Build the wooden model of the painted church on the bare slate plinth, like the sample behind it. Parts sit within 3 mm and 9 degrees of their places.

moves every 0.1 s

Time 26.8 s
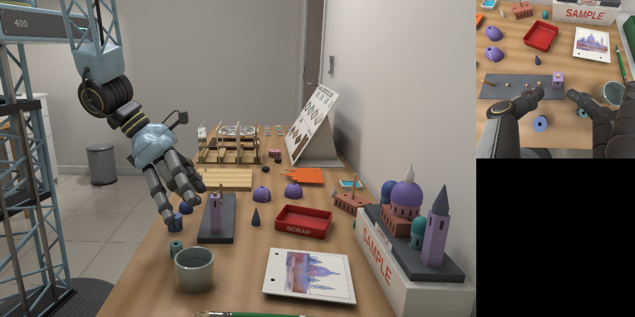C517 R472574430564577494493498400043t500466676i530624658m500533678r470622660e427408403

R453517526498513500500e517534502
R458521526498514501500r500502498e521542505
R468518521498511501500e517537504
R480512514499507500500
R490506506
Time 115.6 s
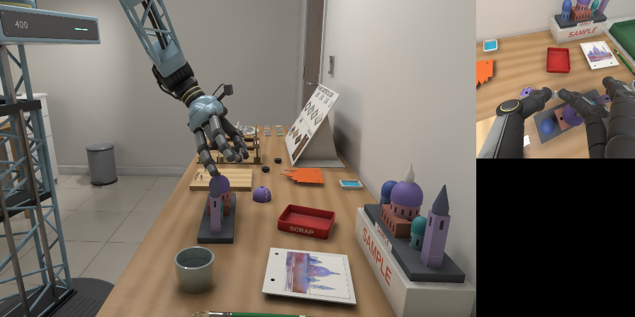C517 R496563464561571466455496411011t500481676i530595676m500515678r470596676e434438401

R450498486500504500500
R464506490500503500500
R480513495500503500500
R493511498
R498505500
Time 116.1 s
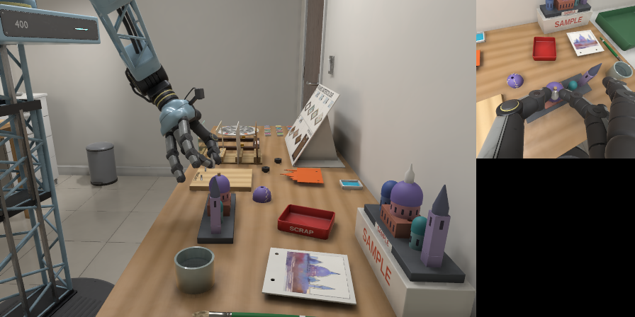C517 R481565459560571463451496413011t500481676i530595676m500515678r470596676e428442396

hold
hold
hold
R504500497
R508500495
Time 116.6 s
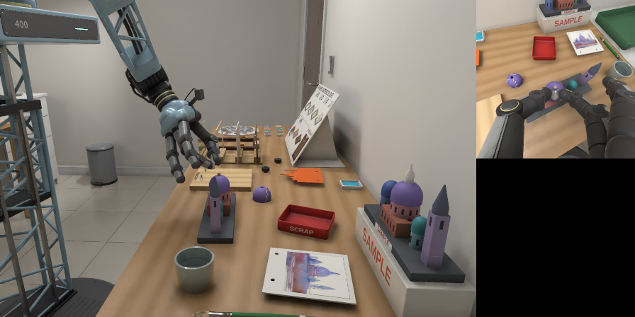C517 R481565459560571463451496413011t500481676i530595676m500515678r470596676e428442396

R510500494
R510501494
R507500495
R504500497
R502502499
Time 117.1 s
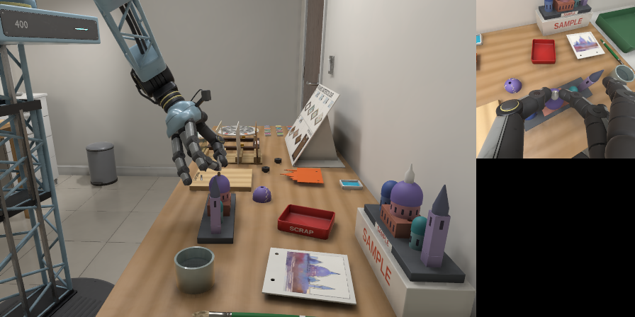C517 R485566456559572463451496413011t500481676i530595676m500515678r470596676e428440396

R501504500
R500506500
R500507500
R500507500
R500506500
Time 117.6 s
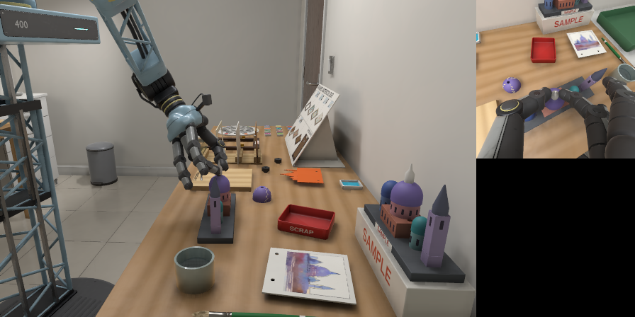C517 R485569456559572463451496413011t500481676i530595676m500515678r470596676e429442396

R500504500
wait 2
R500500500t500503499m500496499
Rt500499500m500499500
Rm500501500
R500500500t500499500
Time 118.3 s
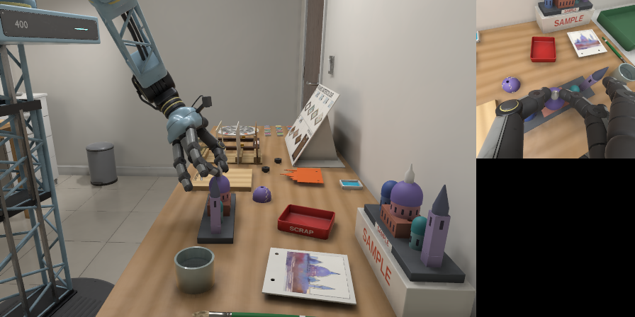C517 R485569456559571463451496413013t500480676i530595676m500516678r470596676e429443396

Rt500499500m500501500
Rt500499500m500501500
Rt500495500i500502499m500505500r500502499
Rt500494500i500515492m500506500r500515492
R500499500t500499500i500520489m500501500r500517490
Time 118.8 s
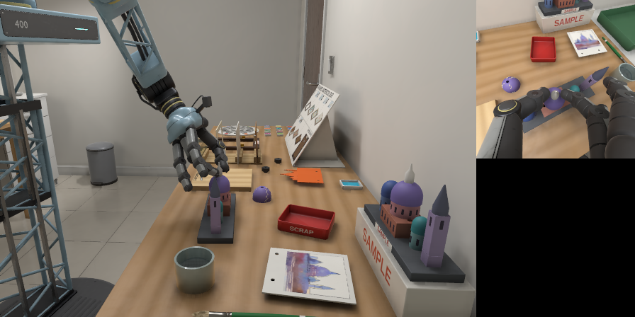C517 R485569456559572463451496413021t500476676i530598675m500521678r470600674e429443396

R499492501t500498500i500520488m500502500r500516490e498496499
R498482501500501500500t500496500i500516489m500505500r500511492e497489499
R493469504500505500500t500492500i500510492m500509500r500511491e497482498
R487459508501509500500t500489500i500506494m500511500r500509492
R482455513501513499500t500488500i500504496m500512500
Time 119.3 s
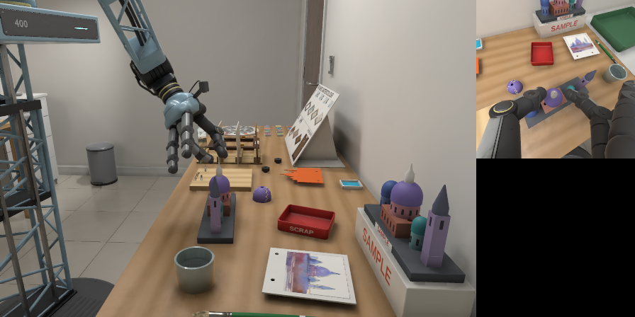C517 R482558458557572460446497416036t500469676i530621660m500529678r470621660e428437395

R479456515502515498500t500487500i500505496m500512500r500504497
R482465513501514499500t500487500i500503497m500512500
R487475509501511499500t500487500i500504496m500512500e505499505
R493487505t500488500m500511500e503501503
R497495502t500492500e501504502
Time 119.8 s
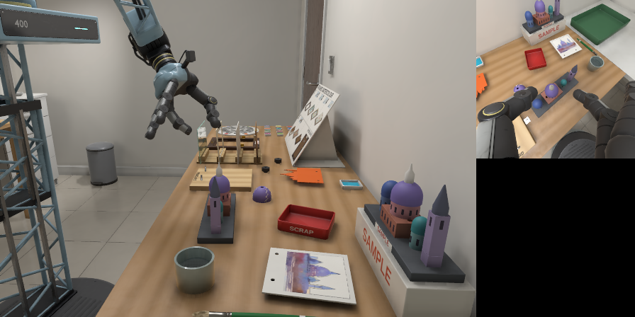C517 R475542463550572452430500428071t500452676i530624657m500546679r470625657e429433397

hold
hold
hold
hold
hold
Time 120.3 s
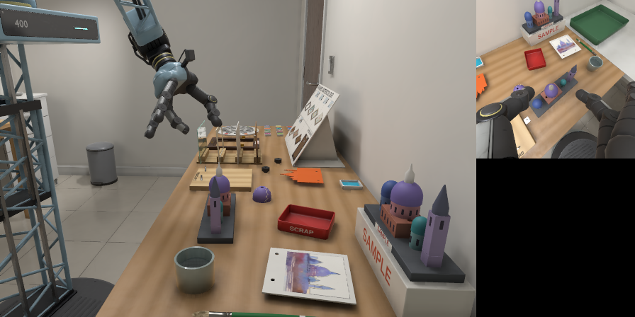C517 R474542463550572451430500428079t500448676i530625656m500550678r470625657e429433397

hold
hold
hold
hold
hold
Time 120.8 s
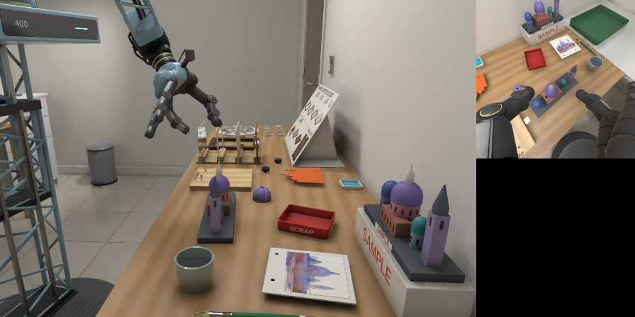C517 R474542463550572451430500428079t500447676i530625656m500550678r470625657e429433397

done
